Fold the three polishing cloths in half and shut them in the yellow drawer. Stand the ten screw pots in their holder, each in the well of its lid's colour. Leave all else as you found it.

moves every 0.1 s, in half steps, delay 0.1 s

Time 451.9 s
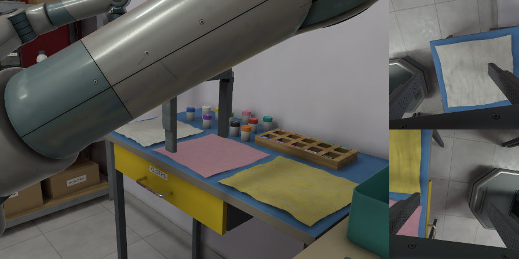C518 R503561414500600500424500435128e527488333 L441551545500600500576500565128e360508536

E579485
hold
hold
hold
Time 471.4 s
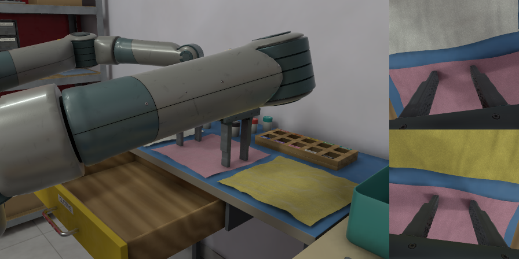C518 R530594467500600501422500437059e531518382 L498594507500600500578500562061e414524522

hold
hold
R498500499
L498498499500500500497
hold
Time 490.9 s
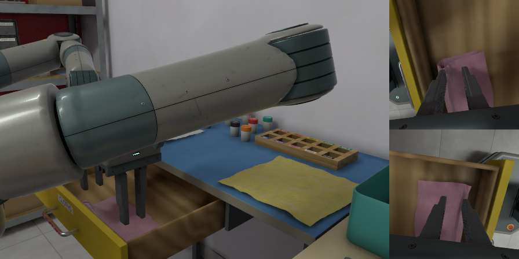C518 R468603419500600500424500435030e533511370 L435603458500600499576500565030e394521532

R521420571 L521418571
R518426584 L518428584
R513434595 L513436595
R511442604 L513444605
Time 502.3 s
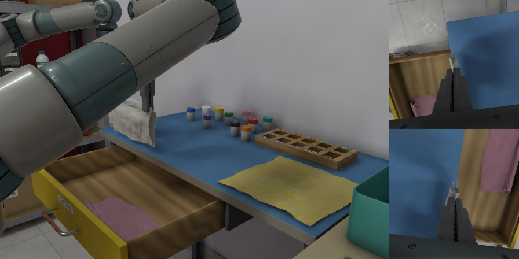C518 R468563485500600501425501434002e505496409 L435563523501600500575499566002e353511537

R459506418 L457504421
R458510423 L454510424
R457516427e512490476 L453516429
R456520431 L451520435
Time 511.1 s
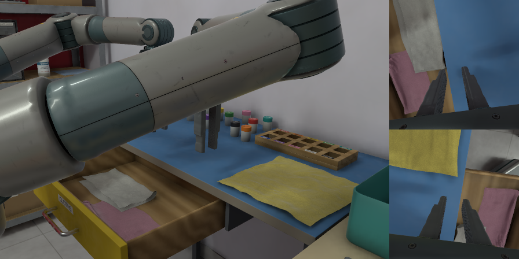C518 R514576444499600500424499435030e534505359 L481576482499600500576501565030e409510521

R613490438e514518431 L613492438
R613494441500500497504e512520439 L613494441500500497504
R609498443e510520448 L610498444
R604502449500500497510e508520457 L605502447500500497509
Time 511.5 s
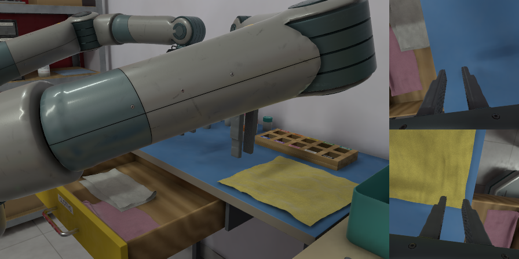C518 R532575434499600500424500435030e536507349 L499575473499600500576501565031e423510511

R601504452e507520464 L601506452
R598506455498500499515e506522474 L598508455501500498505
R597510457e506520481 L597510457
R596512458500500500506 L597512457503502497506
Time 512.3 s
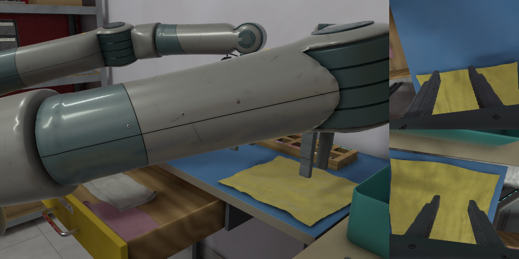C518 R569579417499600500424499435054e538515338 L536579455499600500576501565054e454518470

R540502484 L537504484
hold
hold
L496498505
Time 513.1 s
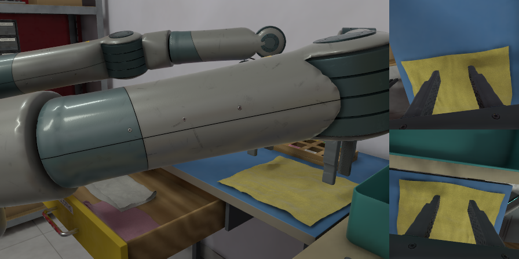C518 R576580414500600500424500435054e538516338 L543580453500600500576500565054e458521459

L492498501
R496498502 L490498502
hold
L492498501
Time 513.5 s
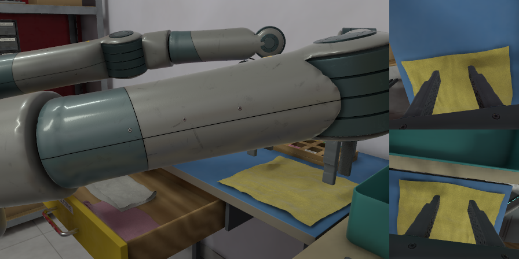C518 R576580414500600500424500436054e538516338 L543580453500600500576500564054e458521460

R496496502
hold
hold
R497508500 L494508500
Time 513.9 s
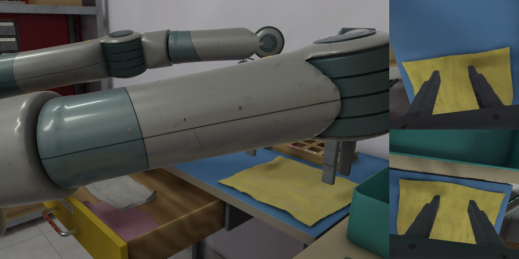C518 R576580415500600500424500435054e538516338 L543580453500600500576500564054e458521462

R497520500e502508504 L494520500
R498538499e503516503 L496538499
R498550499e505520504 L497550500
R498554499500498500500 L497556500500498500500
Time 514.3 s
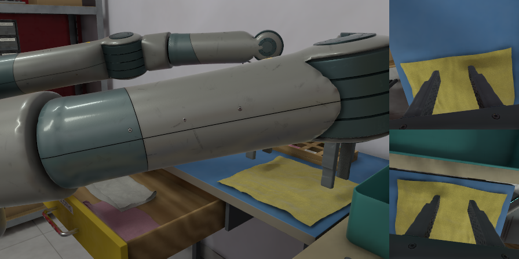C518 R576583415500600500424500435054e538517338 L543583453500600500576500565054e458522463

R498552499 L497552500
R497540500 L496542499e504522495
R497528500 L496528499
R497514500 L494516500
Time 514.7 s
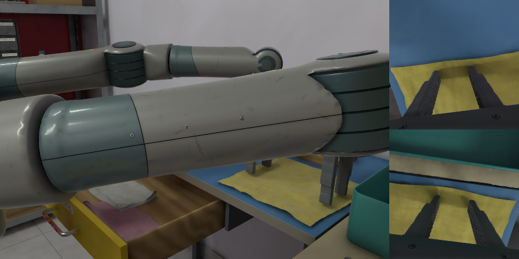C518 R576593415500600500424500435054e539521338 L543593453500600500576501565054e458527464

R497508500 L494508500
R497504500 L496504502
hold
hold
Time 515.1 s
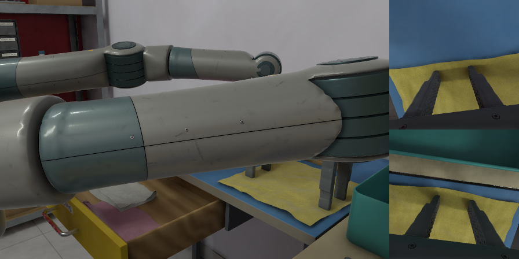C518 R576595415500600500424500435054e539522338 L543595453500600500576500565054e458527465

hold
R498502499500500500490 L494504500500500500490
hold
hold
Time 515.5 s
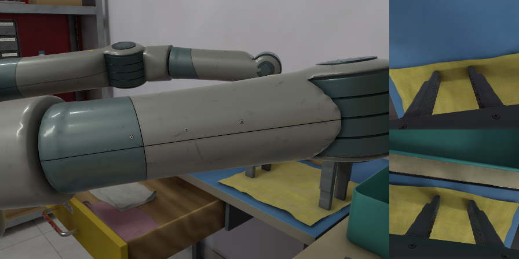C518 R576595415500600500424500435045e540522338 L543595453500600500576500565045e458527465

R497502500500500500497 L496504502500500500497
hold
hold
R499502502500500500490 L497504500500500500490
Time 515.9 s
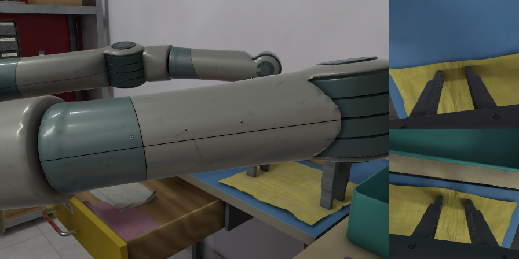C518 R576595415500600500424500435042e539522338 L543595453500600500576500565043e458527465

hold
hold
hold
R497502500500500500490 L497504500500500500490
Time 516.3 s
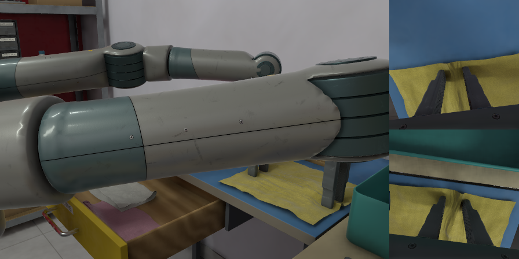C518 R576595415500600500424500435033e540522338 L543595453500600500576500565033e458528464

hold
L496504502500500500497
hold
R497502500500500500490 L496504502500500500490
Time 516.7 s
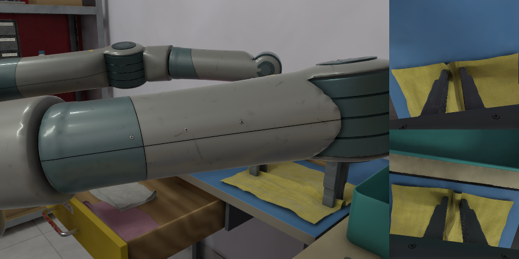C518 R576595415500600500424500435023e540522338 L543595453500600500576500565022e458528464

hold
R498502499500500500497
hold
R498502499500500500494 L496504499500500500493
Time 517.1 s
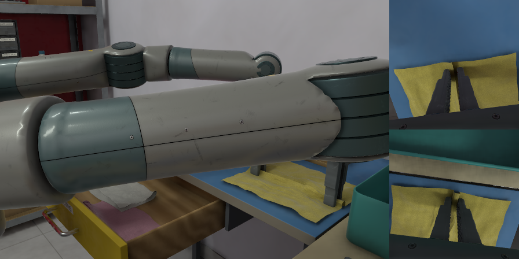C518 R576595415500600500424500435012e539522338 L543595453500600500576500565013e458528464

R498502499500500500494 L496504499500500500493
R498502499500500500495
R497502500500500500495
R499502502500500500495
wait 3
R498502499
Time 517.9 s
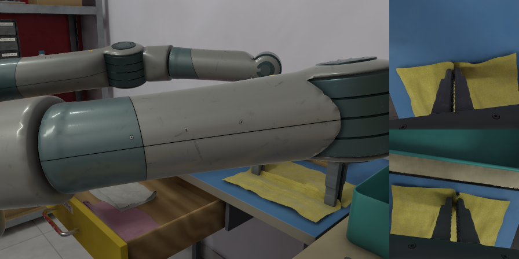C518 R576595415500600500424500435009e540522338 L543595453500600500576500565003e458528464

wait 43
R498494499 L497496500
R498484499 L497486500
R498468499 L496470502
R497454500 L496454502500500500495
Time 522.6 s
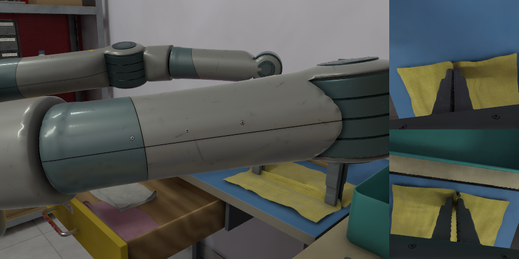C518 R576593415500600500424500435009e539522337 L543593453500600500576500565002e458527464

R497446500 L494446500
R497446500 L494446500
R497446500e495476509 L494450500
R497448500e494474508 L494448500
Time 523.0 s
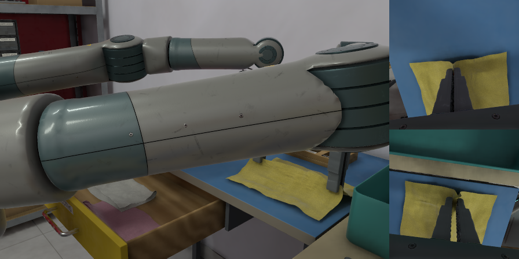C518 R576584415500600500424500435009e539518338 L543584453500600500576500565002e458522462

R497446500 L494448500
R496448499 L494448500
R494448500 L492450501
R492450501 L487450500
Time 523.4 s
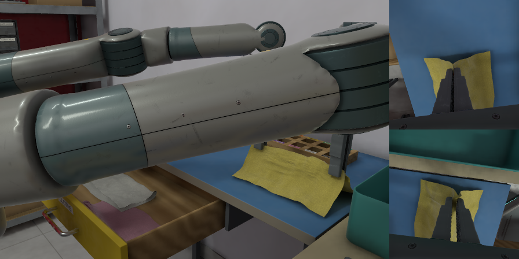C518 R576576415500600500424500435009e538514338 L543576453500600500576500565002e458519459

R483450501 L479452500
R477452502 L472452502
R470454501 L466456503
R469458503 L466458503e479470534
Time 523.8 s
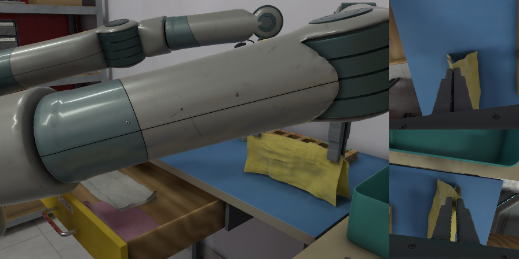C518 R573567415500600500424500435009e537510338 L540567453500600501576500565002e456513463

R473464501 L469466503e482474527
R479472500 L475474502
R487484500 L483484501
hold
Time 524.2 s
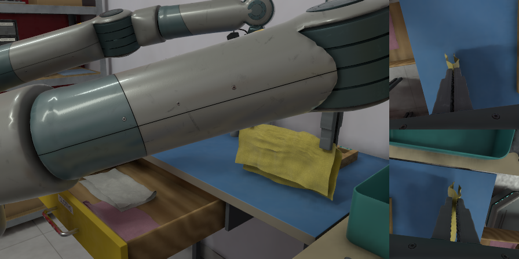C518 R569562415500600500424500435009e536508338 L536563453500600500576500565002e453509468

R497496500
hold
hold
R486498501 L485498503
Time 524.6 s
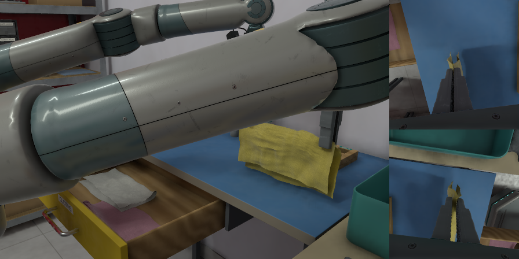C518 R569562415500600500424500435009e536508338 L536562453500600500576500565002e453508468

R473498504e498496499 L473498504
R456498505e498494496 L457498508
R443496509e497492495 L443498509
R426498510e498494493 L424498512
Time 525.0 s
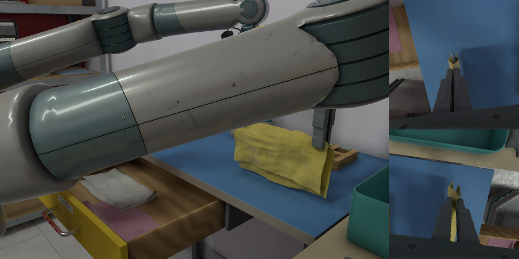C518 R563562416500600500424500435009e536506336 L530562454500600501576500565002e448506477

R414498511e498496493 L412498511
R406496512e498494496 L403496512
R403496512e497492500 L402496514
R402498514e496490505 L401496515
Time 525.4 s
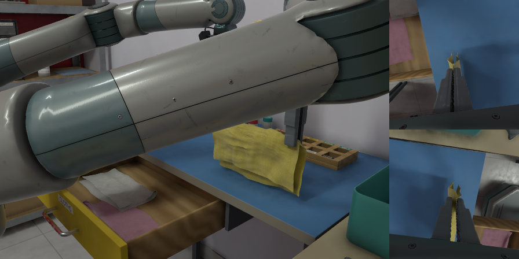C518 R548562418501600500424501435009e535505335 L515562456501600501576499565002e438503493

R402498514e497490510 L401498515
R402498514e497488513 L402500514
R403496512e496486517 L402498514
R403498512e496486520 L402498514
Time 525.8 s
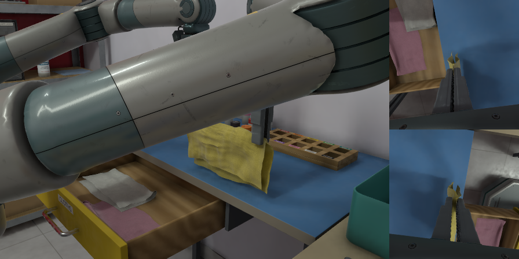C518 R534562420501600500424501435009e534503335 L500562459500600501576499565002e429502502

R402498514e495484525 L402498514
R400498512e494482529 L402498514
R402500511e493480530 L402500514
R403504509 L402504511
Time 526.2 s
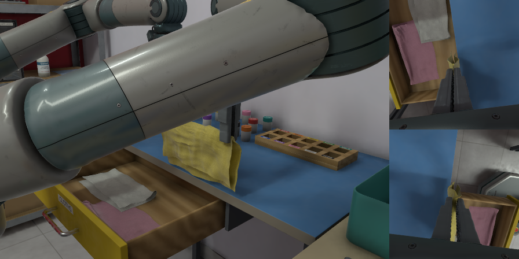C518 R515562423501600500424501435009e533498340 L481562461500600500576499565002e415500514

R404508505 L404508505e438496539
R409514499 L409514499
R416518491 L414518493
R421522485 L421524488
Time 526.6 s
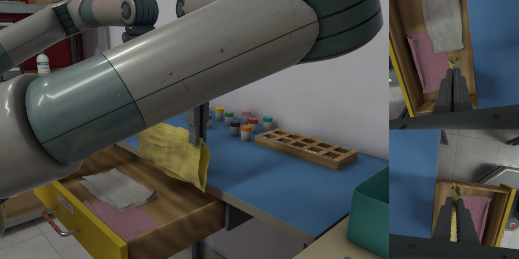C518 R501564423501600500424501435009e532496344 L467564462500600500576499565002e406499519

R426526482 L426526485
R429532479e497496519 L430532480
R431536476 L433534477
R435540474 L436540477
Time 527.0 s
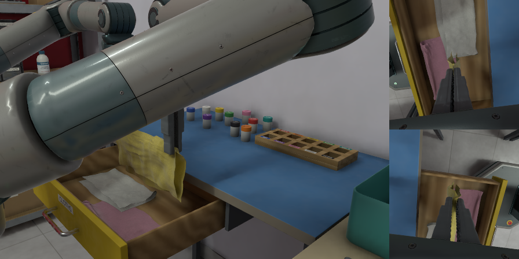C518 R488569420501600500424501435009e531495347 L455569459500600500576500565002e400500523

R441544476 L441544476
R453546478 L452548480
R463548482 L463548482e504520508
R475550486 L475550486e508522506
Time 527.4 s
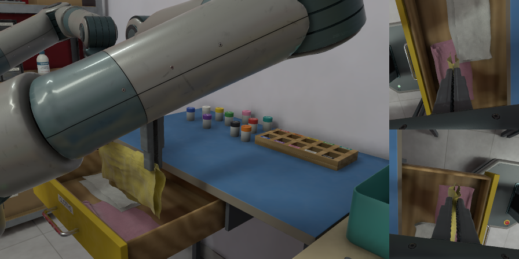C518 R478578416500600500424500435009e531496352 L445578455500600500576500565002e398504525

R482550490 L482550490
R488548492 L488548492
R492540494 L492540494
R495532493 L494532495
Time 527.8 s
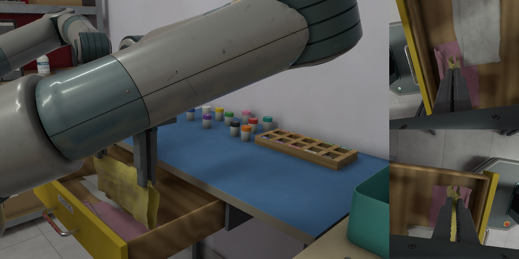C518 R476585415500600500424500435009e532499355 L442586453500600500576500565002e400507526

R495522496 L495522496
R495514496 L497514497
hold
hold
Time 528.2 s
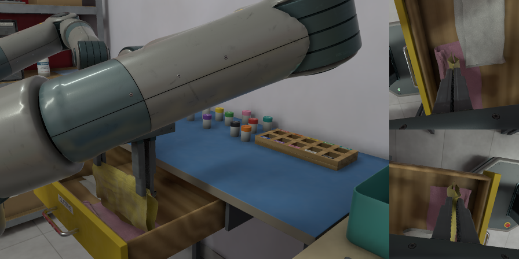C518 R475589414500600500424500435009e533502356 L441590453500600500576500565002e401510526

hold
hold
hold
R503504500 L502504501
R506512502 L505512504
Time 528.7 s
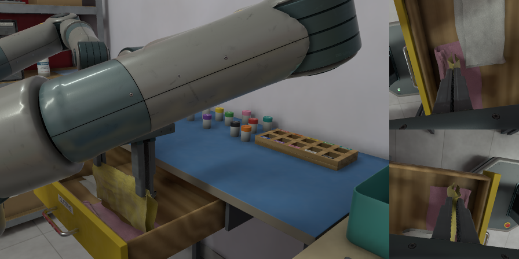C518 R475589414500600500424500435009e533502356 L441590453500600500576500565002e401510526

R510522506e503514505 L509522508
R515528513 L515528513
R521530518 L521530518
R526528522 L526528522
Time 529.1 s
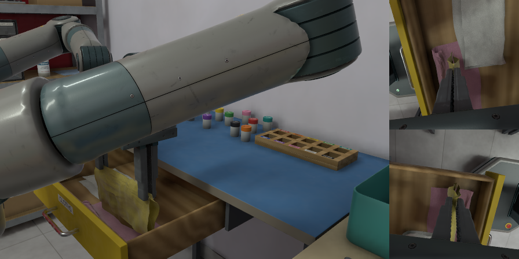C518 R477593416500600500424500435009e534505357 L443594454500600500576500565002e402514527

R530526523 L529526525
R532524524 L530524526
R532524524 L530526526
R529526525 L530526526
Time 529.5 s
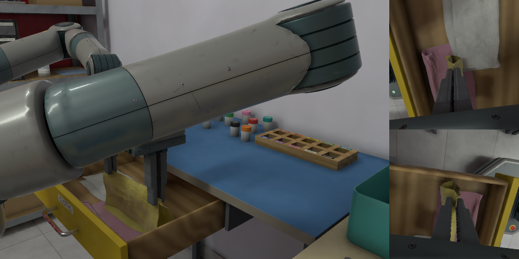C518 R481598419500600500424500435009e535508358 L447598458499600500576501565002e402517528

R529528525 L530528526
R527530523 L529530525
R529530522 L529530525
R527532520 L526532522e503518503
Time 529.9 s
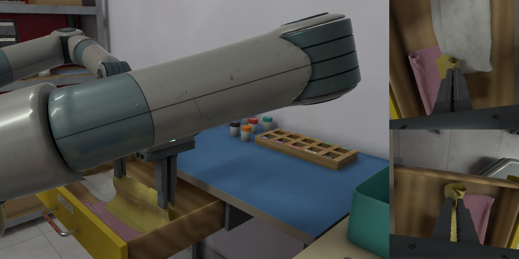C518 R487603424500600500424500435009e536514359 L453603463499600500576501565002e402523529

R527532520e504522511 L526532522
R526534522e504520511 L526532522
R526532522 L526532522
R526534519 L526534522
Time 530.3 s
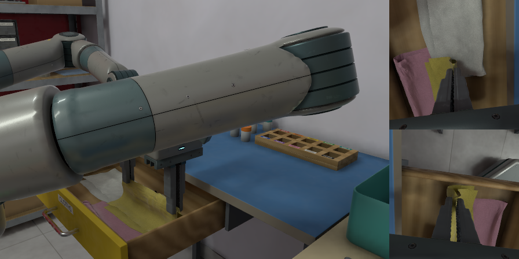C518 R491608428500600500424500435009e537516361 L457608466499600500576501565002e403525529

R526532519 L526534522
R526532519 L524532521
R523530519 L524530521
R523528519 L523528519
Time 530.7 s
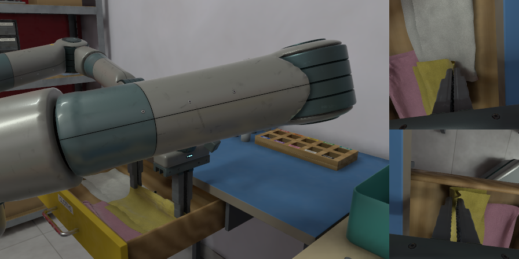C518 R495614431500600500424500435009e537520362 L461614470499600500576501565002e404529529

R520522514 L520522517
R515516510 L515516513
R509508505
L503504503
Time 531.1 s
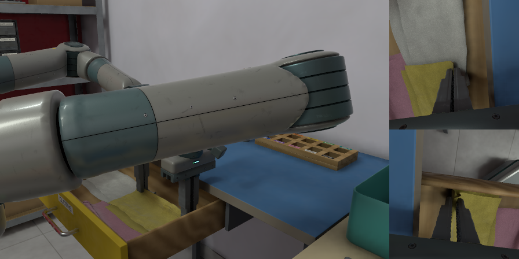C518 R499618434500600500424500435009e538524364 L465619473499600500576501565002e405532529

hold
hold
hold
R498498499500500500521 L499498502500500500528
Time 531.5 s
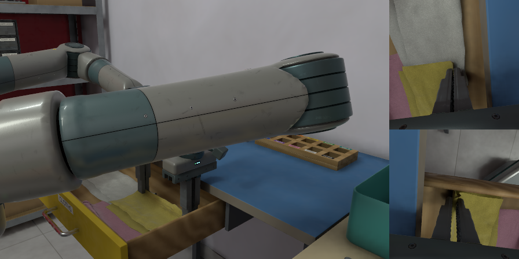C518 R499619434500600500424500435009e538524364 L466619473500600500576500565002e405532529

hold
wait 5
R500498500
L503498497
R501500498
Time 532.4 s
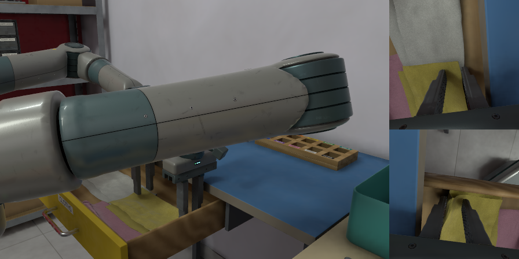C518 R499619434500600500424500435030e538524364 L466619473500600500576500565030e405532529

hold
hold
hold
R497488500 L498490499
